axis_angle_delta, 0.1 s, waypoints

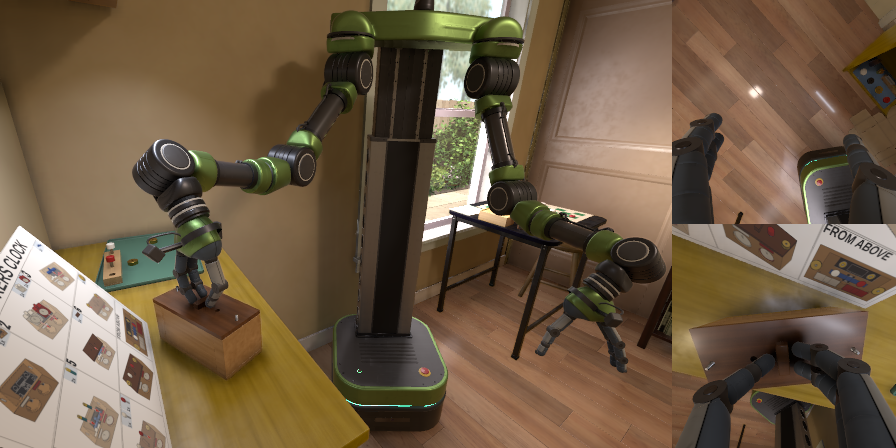R 656 -498 929, -2 -3 -100, -53 -85 4, 21, tips 0 -19 145, 12 18 146, -12 19 147. L 613 282 767, 22 -6 -97, -25 -97 0, 126, tips 0 75 145, 12 -74 147, -12 -74 147. Base. Camera 1159 -273 1258, -94 2 -34, 1 100 3

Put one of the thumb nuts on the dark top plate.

right position: 0.0 0.0 0.9; gripper: 2.3; thumb: 0.0 -0.2 0.0; index: 0.0 0.2 0.0; middle: 0.0 0.2 0.0
left position: 0.0 0.0 0.0; rotation: -0.46 -0.89 0.01 0.1
base: 0.0 0.0 0.1
